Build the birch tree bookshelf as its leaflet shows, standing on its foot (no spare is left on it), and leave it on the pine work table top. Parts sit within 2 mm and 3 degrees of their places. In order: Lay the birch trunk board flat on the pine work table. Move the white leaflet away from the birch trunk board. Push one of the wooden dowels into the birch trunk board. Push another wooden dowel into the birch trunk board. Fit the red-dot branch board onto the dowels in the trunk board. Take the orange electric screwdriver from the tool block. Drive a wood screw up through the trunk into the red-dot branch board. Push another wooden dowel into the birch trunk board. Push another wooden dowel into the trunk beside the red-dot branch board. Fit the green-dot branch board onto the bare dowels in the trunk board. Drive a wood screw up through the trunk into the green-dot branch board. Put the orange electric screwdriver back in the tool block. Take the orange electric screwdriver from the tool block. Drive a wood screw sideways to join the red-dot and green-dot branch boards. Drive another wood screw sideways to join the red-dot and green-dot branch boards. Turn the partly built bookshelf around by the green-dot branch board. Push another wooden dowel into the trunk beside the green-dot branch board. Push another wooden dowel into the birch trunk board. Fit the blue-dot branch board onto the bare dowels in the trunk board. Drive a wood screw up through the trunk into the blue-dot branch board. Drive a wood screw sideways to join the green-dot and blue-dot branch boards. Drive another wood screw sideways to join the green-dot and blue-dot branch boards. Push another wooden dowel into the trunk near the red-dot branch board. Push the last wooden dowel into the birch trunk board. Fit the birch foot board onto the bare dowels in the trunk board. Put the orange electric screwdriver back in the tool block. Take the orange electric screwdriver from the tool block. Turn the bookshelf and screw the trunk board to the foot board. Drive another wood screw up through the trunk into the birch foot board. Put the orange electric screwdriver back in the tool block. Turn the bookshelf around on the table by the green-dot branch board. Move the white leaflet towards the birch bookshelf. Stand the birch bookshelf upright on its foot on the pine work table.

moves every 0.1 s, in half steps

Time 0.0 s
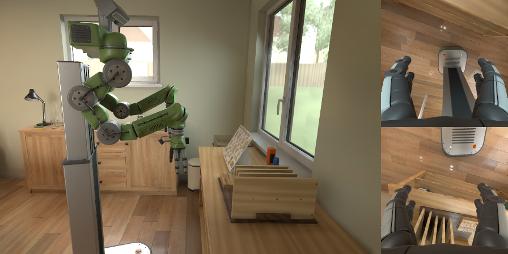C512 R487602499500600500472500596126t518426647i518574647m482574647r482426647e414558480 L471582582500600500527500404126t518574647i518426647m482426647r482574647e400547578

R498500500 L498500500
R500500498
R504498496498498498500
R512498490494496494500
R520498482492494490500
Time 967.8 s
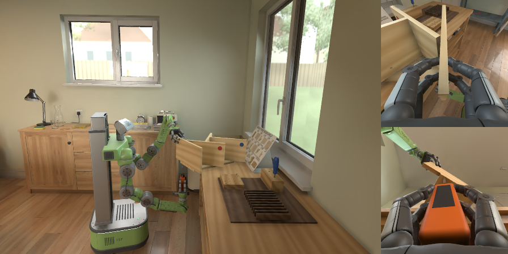C512 R489694655499400499498501400034t519474645i518525644m482526645r482477645e419729641 L481617666543552426414500450008t519510646i518486646m482487646r482510645e420653718

R500506502
R500516502 L500500502t500472483i500539475m500539475r500463475
R500528500 Lt500490495i500515494m500515494r500485494
R498540500 Lt500501500i500500501m500500501r500500501
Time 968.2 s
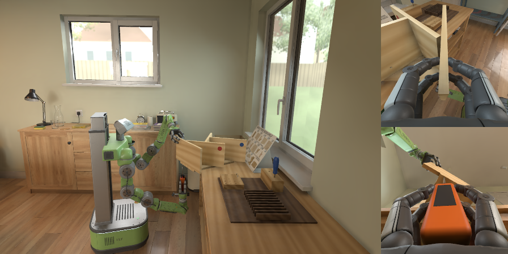C512 R489697655499400499500501400034t519475645i518526645m482526646r482476645e420730641 L481617666543553427414500450009t518511646i518486646m482487646r482511646e420653718

R498540500t499536482i500450469m500449468 Lt500501500i500499500m500499500r500501500
R500534500 Lt500500499i500498500m500498500r500500499
R500524500 Lt500500499i500498499m500498499r500500498
R500516498 L500496502t500505500i500494500m500494500r500504499
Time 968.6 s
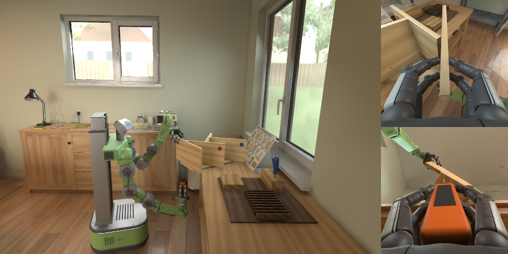C512 R489705655500400499500501400034t518475645i518525645m482526646r482476645e421733641 L481617666543553427413500450014t518514646i518484646m482485646r482514646e421653718

R504508478 L498488506t500510500i500491500m500492500r500509500
R510502454 L494476510t500511500i500494500r500510500
R508500432 L490464514t500505500i500497500r500506500
R502502416 L488458516r500502500e502466508
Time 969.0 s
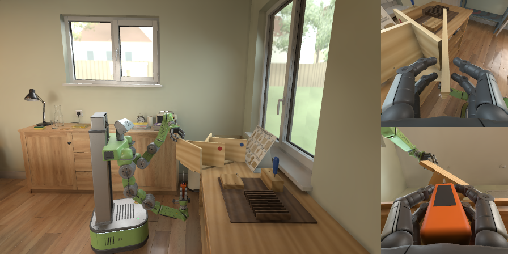C512 R491707646500400499500501400034t518475645i518525645m482526646r482476645e423734638 L481613667542553427413500450031t518525646i518477646m482477646r482523646e420648719

R494504408500498498500 L488458516r500500501
R486506406 L490460514
R478510406500498500500 L492470510
R474512408 L494480508
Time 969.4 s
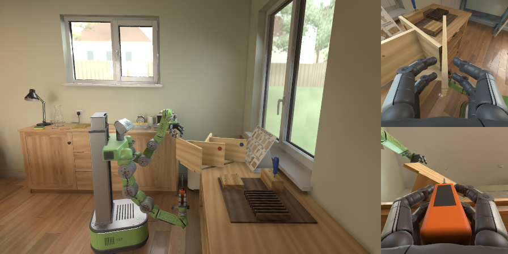C512 R488709627499400500501500400034t518475645i518525645m482526646r482476645e420737631 L479605670542553427413500450030t518523646i518477646m482477646r482524647e420641721

R470514418500500500500
R470512432
R474508452
R480502470 L496496502
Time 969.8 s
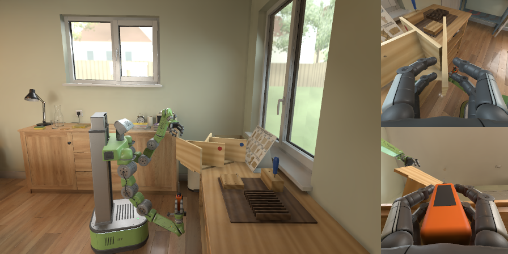C512 R483713612500400501501499400034t518475645i518525645m482526646r482476645e416739627 L479604670543553427413500450030t518523646i518477646m482477646r482524647e420640721

R488498486
hold
hold
hold
L498496500
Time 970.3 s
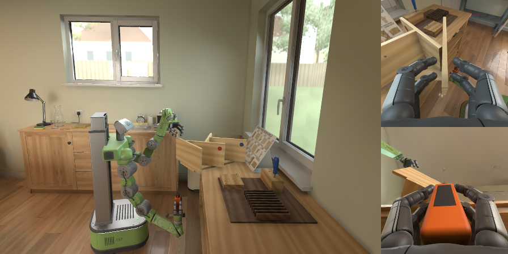C512 R481713610500400500501500400034t518475645i518525645m482526646r482476645e415739626 L479604670543553427414500450030t518523646i518477646m482477646r482524647e420640721

R498488500 L498490500
R498478500e502482498 L496482502e502484500
R498470500e504470498 L496474502e502476500
R498462502498498500500e504462498 L498464502e502468500
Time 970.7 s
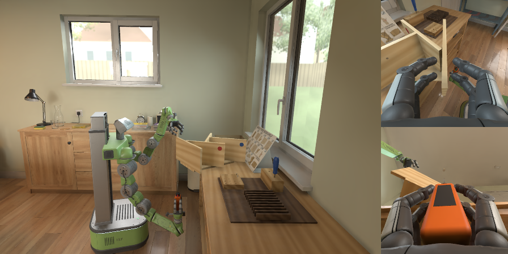C512 R481709610500400500501500400034t518475645i518525645m482526646r482476645e415736626 L479601670543553427414500450030t518523646i518477646m482477646r482524647e420637721

R498456502e502458498 L498458502e502460500
R498446500e500452500 L496448502e502450500
R498438500e498450500 L496442502e500444500
R500438502e498450500 L498442502e500444500
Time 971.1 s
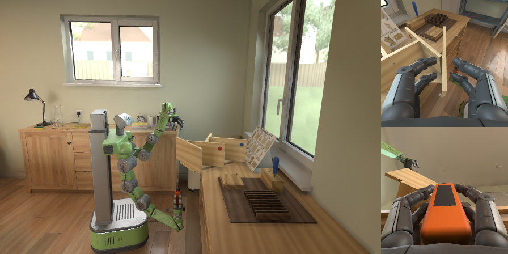C512 R481701610500400501502499400034t518475645i518525645m482526646r482476645e415726626 L479592670543553427413500450030t518523646i518477646m482477646r482524647e420627721

R500444502e500450500 L498446502e502448500
R498448502e500452500 L498450502e502452500
R498450500e500452500 L496452500e502454500
R498450500e502452500 L496452500e502456500
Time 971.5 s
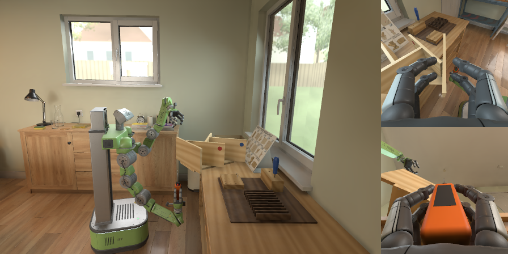C512 R481690610500400501502499400034t518475645i518525645m482526646r482476645e415716626 L479581670543553427413500450030t518523646i518477646m482477646r482524647e420616721

R498450500e502452500 L496452502e502456500
R498450502e502454500 L498454502e500454500
R498450502e502454500 L498452502e500454500
R498450500e502454500 L496452502e502454500
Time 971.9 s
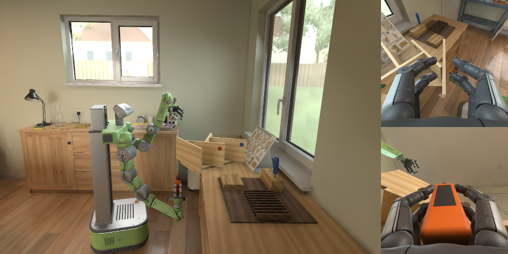C512 R481679610500400501502499400034t518475645i518525645m482526646r482476645e415706626 L479570670542553427413500450030t518523646i518477646m482477646r482524647e420606721

R498450500e502454500 L496450502e502454500
R498452502e502454500 L498456502e502458500
R498452502i499450469m499449469r499550468e502454500 L498456502e502458500
R498452500e502454500 L496456502e502456500
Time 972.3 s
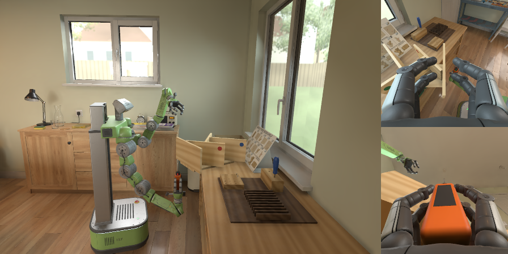C512 R481669610500400501502499400034t518475645i518525645m482526646r482476645e415697626 L479560670543553427413500450030t518523646i518477646m482477646r482524647e420597721

R498452500e502456500 L496454502e500456500
R498452502e502456500 L496454502e502456500
R498452502e502456500 L496452502e502454500
R498450502e502454500 L496452502e502454500
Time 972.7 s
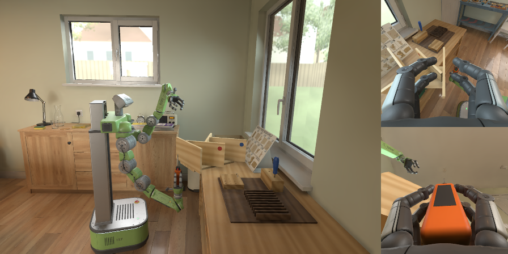C512 R481661610500400501502499400034t518475645i518525645m482526646r482476645e415687626 L479552670543553427413500450030t518523646i518477646m482477646r482524647e420587721

R498452500e502454500 L496456502e502456500
R498452500e502456500 L496456502e502458500
R498454502e502458500 L498456502e502458500
R498454502e502456500 L498454502e502456500
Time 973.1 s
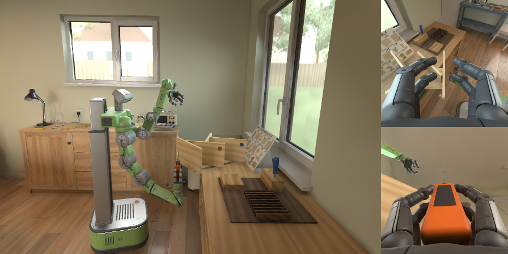C512 R482651610500400501502499400034t518475645i518525645m482526646r482476645e415678626 L479543670543553427413500450030t518523646i518477646m482477646r482524647e420578721

R498456502e504456500 L496460502e502460500
R498462500e506460498 L496466502e502468500
R498472502e506468498 L496476502e502478500
R498482502t501536483i499450469m499449469r499550468e504482500 L496484502e502486500
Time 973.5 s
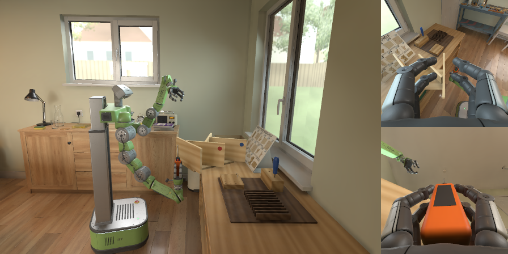C512 R481643610500400501502499400034t518475645i518525645m482526646r482476645e415670626 L479535670543553427414500450030t518523646i518477646m482477646r482524647e420571721

Ri499450469m499449469r499550468
R498494500i499450469m499449469r499550468 L498496502
Ri499450469m499449469r499550468
Rt499535483i499450469m499449469r499550468
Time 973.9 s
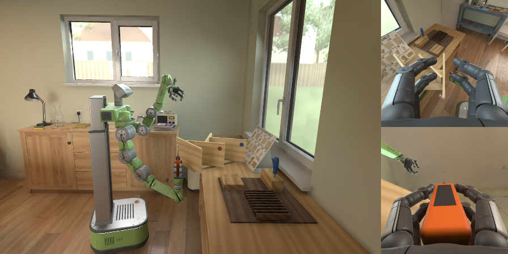C512 R482643610500400501502499400034t519475645i518526645m482526646r482476645e415669626 L479534670543553427413500450030t518523646i518477646m482477646r482524647e420570721

hold
hold
R498490502i499450469m499449469r499550468e502494500 L496492502e502494500
R498482502i499450469m499449469r499550468e504484498 L496484502e502484498
R498474502i499450469m499449469r499550468e504476500 L496476502e502478500
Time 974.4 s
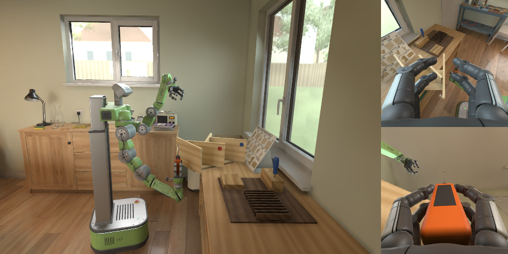C512 R482641610500400501502499400034t519475645i518526645m482526646r482476645e415668626 L479532670543553427414500450030t518523646i518477646m482477646r482524647e420569721

R498464500i499450469m499449469r499550468e502472500 L496468502e502470500
R498456500i499450469m499449469r499550468e498468500 L496460502e500460500
R498452502i499450469m499449469r499550468e498462502 L496452502e500454500
R496454502i499450469m499449469r499550468e500458500 L496454502e502456500
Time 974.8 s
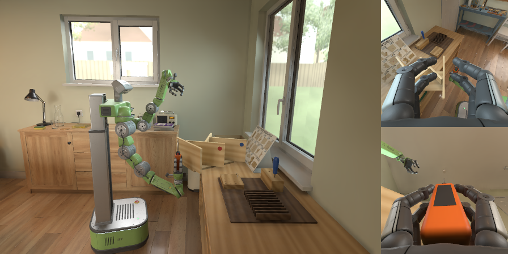C512 R482632610500400501502499400034t519475645i518526645m482526646r482476645e415661626 L479523670543553427413500450030t518523646i518477646m482477646r482524647e420561721

R496454502i499450469m499449469r499550468e502456500 L496456502e502460500
R498452502i499450469m499449469r499550468e502456500 L496456502e502458500
R498452502i499450469m499449469r499550468e502458500 L496456502e502458500
R498454500i499450469m499449469r499550468e502458500 L496456502e502458500
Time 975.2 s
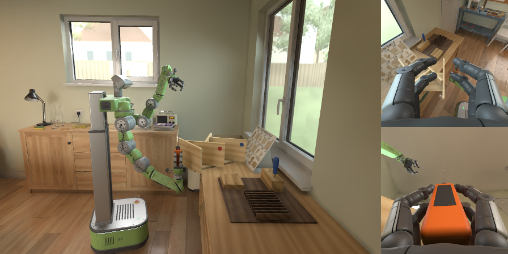C512 R482623610500400501502499400034t519475645i518526645m482526646r482476645e415652626 L479514670543553427413500450030t518523646i518477646m482477646r482524647e420552721

R498456500i499450468m499449469r499550468e504458500 L496460502e502462500
R498454502e502458500 L496458502e502460500
R498456502e502458500 L496458502e502460500
R498454502e502458500 L496454502e502456500
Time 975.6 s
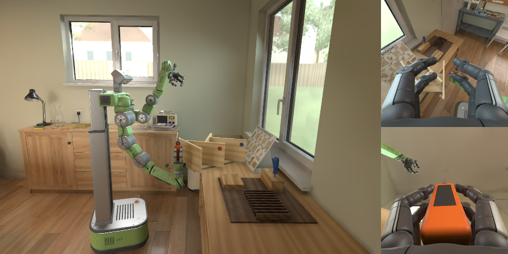C512 R482615610500400501502499400034t519475645i518525645m482526646r482476645e415643626 L479506670543553427413500450030t518523646i518477646m482477646r482524647e420543721

R498454500e502458500 L496458502e502458500
R496454502e502458500 L496458502e502460500
R496456502e502458500 L496460502e502462500
R498454502e502458500 L496456502e502458500
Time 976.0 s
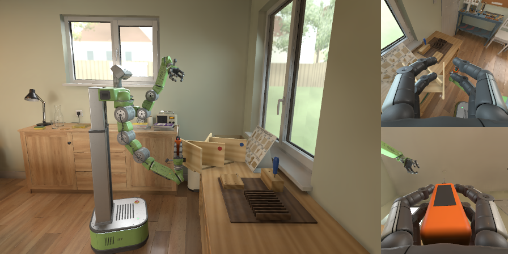C512 R482606610500400501502499400034t519475645i518525645m482526646r482476645e415635626 L479497670543553427413500450030t518523646i518477646m482477646r482524647e420534721

R498454500e502458500 L496456504e502458500
R498456500e504458500 L496458504e502458500
R496458502e504458500 L496460502e502462500
R498454502i499450468m499449469r499550467e502458500 L496458502e502460500
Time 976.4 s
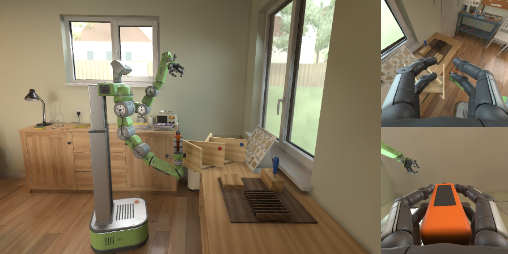C512 R482598610500400501502499400034t519475645i518526645m482526646r482476645e415626626 L479490670543553427414500450030t518523646i518477646m482477646r482524647e420526721

R498456502i499450468m499449469r499550467e502460500 L496458502e502460500
R496456502i499450468m499449469r499550468e502460500 L496458502e502460500
R496456502e502458500 L496458502e502460500
R498454502e504458500 L496458502e502460500
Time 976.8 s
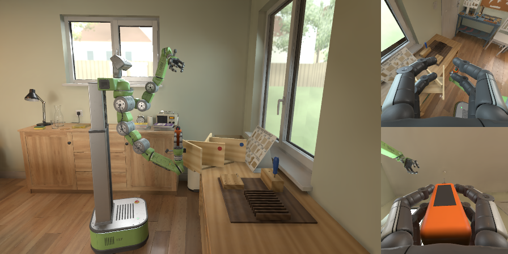C512 R482589610500400501502499400034t519475645i518525645m482526646r482476645e415617626 L479480670543553427413500450030t518523646i518477646m482477646r482524647e420517721

R498458502i499450468m499449469r499550467e504460500 L496460502e502462500
R498458502i499450468m499449469r499550467e502460500 L496460502e502460500
R496456502i499450468m499449469r499550468e502460500 L496460504e502460500
R496454502e502460500 L494458504e502460500
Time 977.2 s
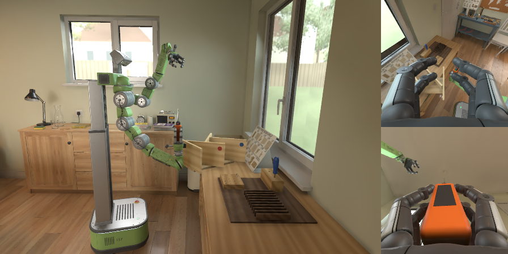C512 R482580610500400501502499400034t519475645i518526645m482526646r482476645e415609626 L479472670543553427413500450030t518523646i518477646m482477646r482524647e420509721

R496456500i499450468m499449469r499550468e504460500 L494458502e502462500
R498460500i499450468m499449469r499550467e506460498 L496462502e502464500
R498468502i499450468m499449469r499550467e506464498 L496470502e504470498
R498476502i499450468m499449469r499550467e508470498 L496478502e504478498
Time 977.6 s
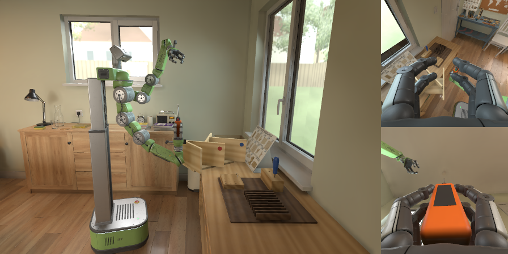C512 R482573610500400501502499400034t519475645i518526645m482526646r482476645e415601626 L479465670543553427414500450030t518523646i518477646m482477646r482524647e420501721

R498484502i499450468m499449469r499550468e506482498 L496486502e504486498
Ri499450468m499449469r499550468
Ri499450468m499449469r499550468
Ri499450468m499449469r499550467
Ri499450468m499449469r499550467
Ri499450468m499449469r499550467
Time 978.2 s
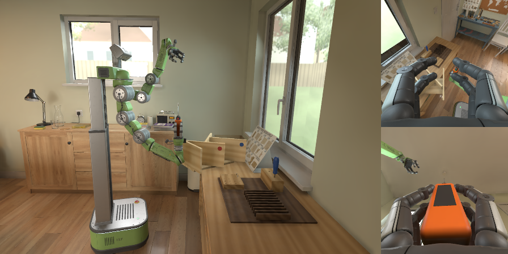C512 R482572610500400501502499400034t519475645i518526645m482526646r482476645e416599626 L479464670543553427413500450030t518523646i518477646m482477646r482524647e420500721

R494494494504504498500i499450468m499449469r499550468 L498510502504500498500
R492490476510510496500i499450468m499449469r499550468 L508534500510504496500
R492486456516516494500i499450468m499449469r499550467 L518562498516506494500
R490482440520522492500i499450468m499449469r499550467 L526586500522510492500
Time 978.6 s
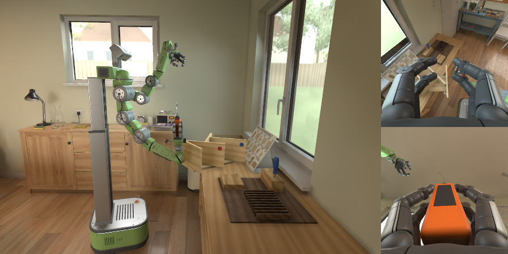C512 R481571603496400493493508401034t519475645i518526645m482526646r482476645e416599626 L482473670542558430412507453030t518523646i518477646m482477646r482524647e421504720

R488484432524526490500i499450468m499449469r499550467 L528598502526512492500
R486484430526526490500i499450468m499449469r499550467 L526604504528512492500
R486486432528526490500i499450468m499449469r499550467 L524606504528514494500
R484488434528526490500i499450468m499449469r499550467 L520606506528516494500
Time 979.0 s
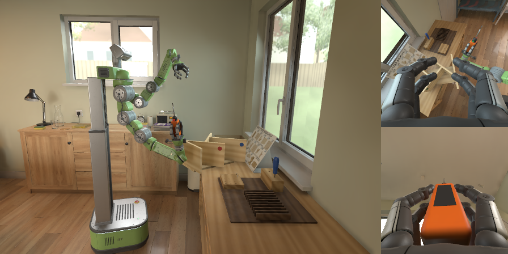C512 R479569589488403478478524406034t519475645i518526645m482526646r482476645e419597624 L488493670540567437409519463030t518523646i518477646m482477646r482523647e422516717

R484490436528526492500i499450468m499449469r499550467 L518606508528516494500e498548490
R484494438530524492500i499450468m499449469r499550467 L514606508528516496500
R484496440530524492500i499450468m499449469r499550467 L510608508528518498500
R482500444530522492500i499450468m499449469r499550467 L508608510528520498500e486538494
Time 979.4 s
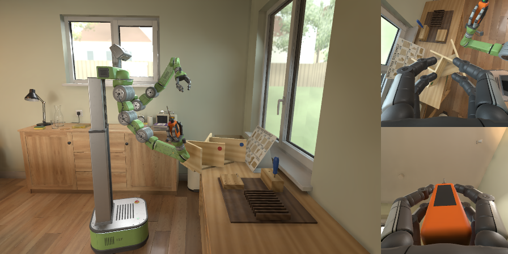C512 R475569573476412460462547420034t519475645i518526645m482526646r482476645e422596622 L492519672534579449406529481030t518523646i518477646m482477646r482523647e421527716

R482504446532522494500i499450468m499449469r499550467 L506610512528520498500
R480504448532522494500i499450468m499449469r499550467 L500608514528522498500
R480506450532520494500i499450468m499449469r499550467 L496606516528524500500e488540496
R482508452532520494500i499450468m499449469r499550467 L492606518526524502500e482534498
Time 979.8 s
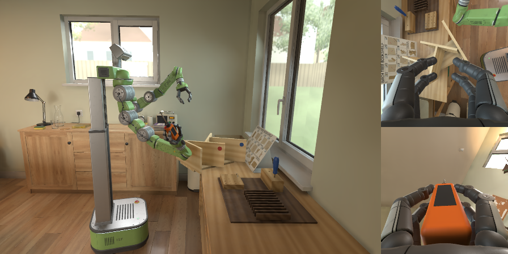C512 R472571563467422447454563437034t519475645i518526645m482526646r482476645e424594620 L493540674528587459405531501030t518523646i518477646m482477646r482523647e418536715

R482512454534520496500i499450468m499449469r499550467 L488606520526526502500e482536498
R482514458534518496500i499450468m499449469r499550467 L484608524526526502500
R484516462534516496500i499450468m499449469r499550467 L482604526526528504500
R484518464536516496500i499450468m499449469r499550467 L478604526526528506500e486542498
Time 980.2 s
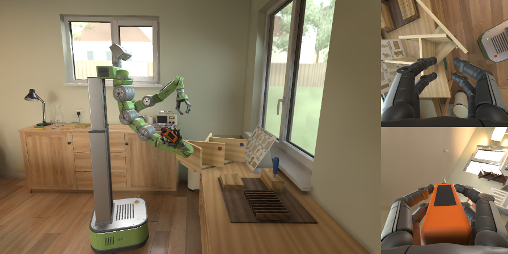C512 R469575553457438435449577461034t519475645i518526645m482526646r482476645e426591619 L490563679520594471407527524030t518523646i518477646m482477646r482523647e414545715

R486518466536514496500i499450468m499449469r499550467 L476604526524528506500e484542498
R488518470536514496500i499450468m499449469r499550467 L472604528524530506500e484548498
R490522474536514496500i499450468m499449469r499550467 L470604528522530508500
R492522476536512496500i499450468m499449469r499550467 L470602530522530508500
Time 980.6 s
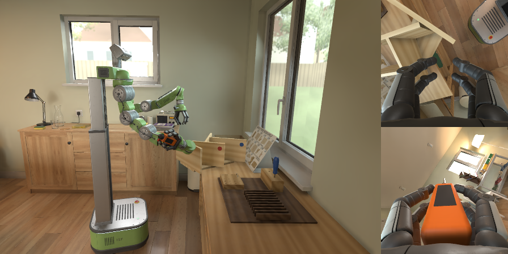C512 R466582545447460425448585491034t519475645i518526645m482526646r482476645e428590618 L484589686509599486415515550030t518523646i518477646m482477646r482523647e410556715

R496524478536510498500i499450468m499449469r499550467 L468598530522530508500
R498526482538508498500i499450468m499449469r499550467 L468592528520528510500
R502526486538508496500i499450468m499449469r499550467 L470576524516524508500
R506526490538506496500i499450468m499449469r499550467 L478554518510518506500
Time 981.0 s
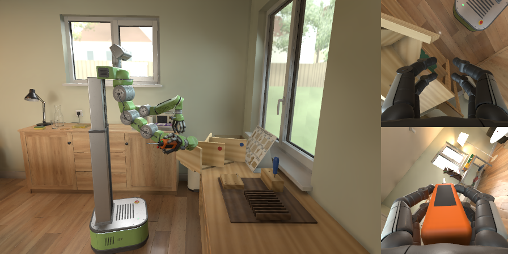C512 R467588541442479421449585515034t519475645i518526645m482526646r482476645e431587617 L478605691502600497425503566030t518523646i518477646m482477646r482523647e407566715

R508526492538506496500i499450468m499449469r499550467 L486530512506510504500
R512526496538504496500i499450468m499449469r499550467 L492512506
R510520498532502498500i499450468m499449469r499550467
R504510500518500498500i499450468m499449469r499550467
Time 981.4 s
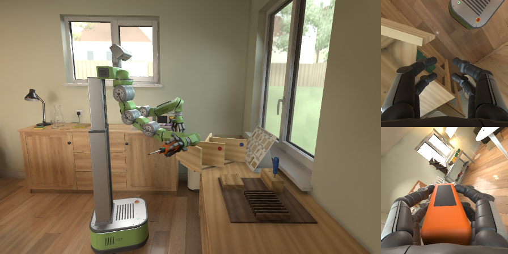C512 R469595540440502420451578539034t519475645i518526645m482526646r482476645e435584616 L477610692500600500428500569030t518523646i518477646m482477646r482523647e406568715

Ri499450468m499449469r499550467
Ri499450468m499449469r499550467
Ri499450468m499449469r499550467
Ri499450468m499449469r499550467
Ri499450468m499449469r499550467
R496494502i499450468m499449469r499550467
Ri499450468m499449469r499550467
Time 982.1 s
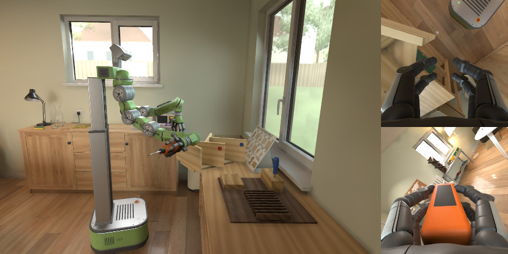C512 R469595540440503420451578539034t519475645i518526645m482526646r482476645e435584616 L477610692500600500428500569030t518523646i518477646m482477646r482523647e406568715

Ri499450468m499449469r499550467
Rt500535484i499450468m499449469r499550467
Ri499450468m499449469r499550467
R498498502502500500500i499450467m499449469r499550467
R506508502514500500500i499450467m499449469r499550467
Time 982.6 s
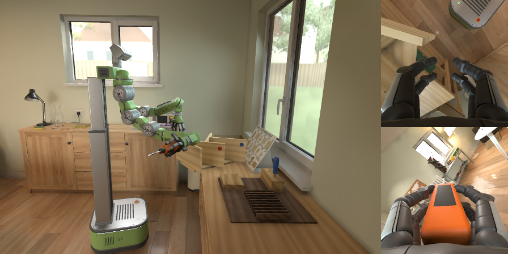C512 R469595540440503420451578540034t519475645i518526645m482526646r482476645e435584616 L477610692500600500428500569030t518523646i518477646m482477646r482523647e406568715

R518520504528500498500i499450467m499449469r499550467
R524526506536500496500i499450467m499449469r499550467
R528526508540498496500i499450467m499449469r499550467
R530524510540496496500i499450467m499449469r499550467
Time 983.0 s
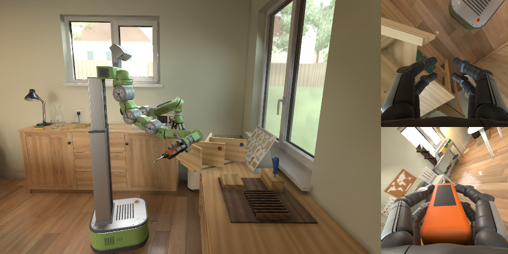C512 R474602541440522423452567557034t519475645i518526645m482526646r482476645e439580615 L477610692500600500428500569030t518523646i518477646m482477646r482523647e406568715

R532522512538494494500i499450467m499449469r499550467
R534522514538494494500i499450467m499449469r499550467
R536520516538494494500i499450467m499449469r499550467
R538518518538492492500i499450467m499449469r499550467
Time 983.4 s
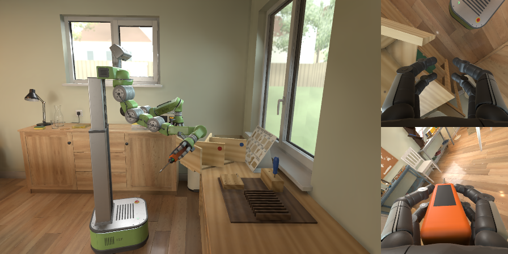C512 R482608543444544430451550571034t519475645i518526645m482526646r482476645e444574613 L477610692500600500428500569030t518523646i518477646m482477646r482523647e406568715

R538516520538490492500i499450467m499449469r499550467
R540514522536488492500i499450467m499449469r499550467
R540512524536488492500i499450467m499449469r499550467
R538510526536486490500i499450467m499449469r499550467
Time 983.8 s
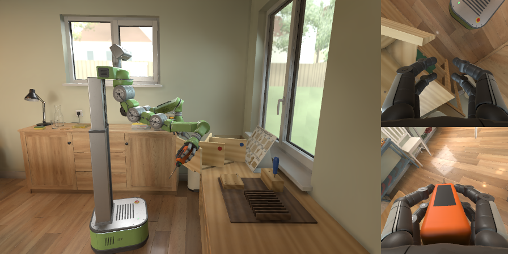C512 R491613548452564440447533578034t519475645i518525645m482526646r482476645e448568611 L477610692500600500428500569030t518523646i518477646m482477646r482523647e406568715

R538506528536486490500i499450467m499449469r499550467
R538504528534484490500i499450467m499449469r499550467
R538500528534484488500i499450467m499449469r499550467
R534500530532482488500i499450467m499449469r499550467
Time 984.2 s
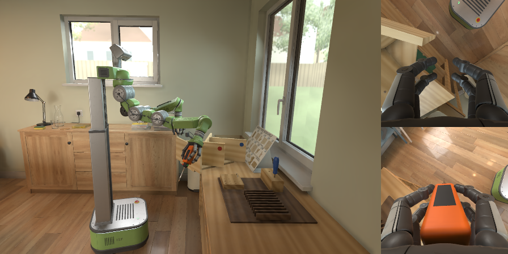C512 R500615554463581454440516578034t519475645i518525645m482526646r482476645e451563610 L477610692500600500428500569030t518523646i518477646m482477646r482523647e406568715

R534494532532482486500i499450467m499449469r499550467
R532492534532482486500i499450467m499449469r499550467
R530488534530480486500i499450467m499449469r499550467
R528486534530480486500i499450467m499449469r499550467
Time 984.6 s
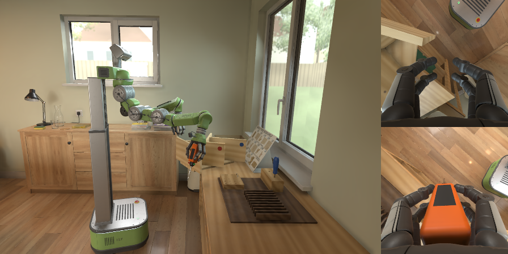C512 R508615561476592470430505571034t519475645i518525645m482526646r482476645e451560608 L477610692500600500428500569030t518523646i518477646m482477646r482523647e406568715

R528484534530480484500i499450467m499449469r499550467
R526480534528478484500i499450467m499449469r499550467
R522476536526478484500i499450467m499449469r499550467
R520472534526480484500i499450467m499449469r499550467
